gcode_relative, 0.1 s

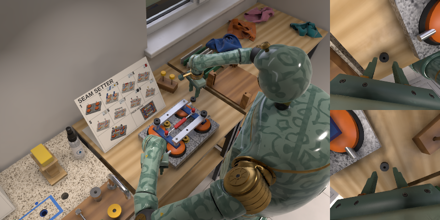R 451 -353 71, 0 1 -100, 87 -50 -1, 44. L 396 155 60, -1 -1 -100, -86 -50 1, 43. Base. Camera 114 613 1123, 30 -57 -77, -87 -49 2

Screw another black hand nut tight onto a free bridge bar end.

T1 G91 G1 X-0.1 Y-0.4 Z-0.9
